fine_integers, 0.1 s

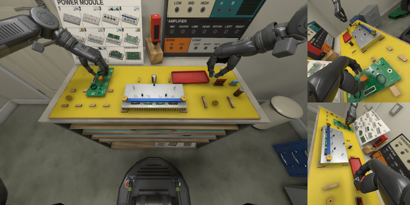R 490 -237 134, 0 0 -100, 65 76 0, 3, tips 15 36 124, 25 53 126, 6 55 125, -10 41 57, -22 41 51. L 569 269 64, -4 0 -100, 1 100 0, 29, tips 15 -25 124, 23 -69 125, 6 -69 125, -10 -40 66, -22 -39 60. Base. Head 0 45. Camera 180 0 410, 54 0 -84, 0 -100 0
48979,-23726,13390,10821,29468,-50,302,1512,3625,12387,2452,5318,12592,616,5535,12500,-1025,4134,5662,-2169,4112,5149,56917,26932,6397,-130,-30995,-64,2919,1520,-2478,12399,2333,-6884,12484,596,-6908,12537,-982,-3992,6583,-2160,-3926,5970,0,0,0,2,7854

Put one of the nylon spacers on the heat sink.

48777,-18515,13460,6983,30614,-52,0,1668,4725,12037,2280,4735,12385,605,5013,12270,-1035,4243,5604,-2165,4204,5054,56900,26932,6413,-131,-30994,-53,2932,1448,-2483,12399,2343,-6951,12477,592,-6936,12541,-988,-4022,6577,-2151,-3863,5992,-3,2,-3,-5,7851
